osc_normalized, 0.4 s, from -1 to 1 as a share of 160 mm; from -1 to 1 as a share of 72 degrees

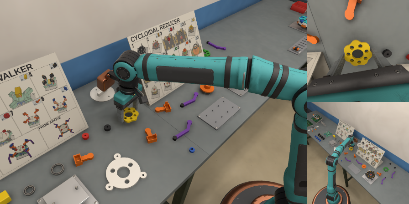R 582 525 40, 0 0 -100, -48 88 0, 77. Base. Camera -38 772 741, 63 -36 -69, -43 -90 7

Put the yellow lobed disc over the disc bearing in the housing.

[-0.099, -0.242, 0.326, -0.004, -0.009, 0.058, -0.22, 0.000, 0.000, 0.000]
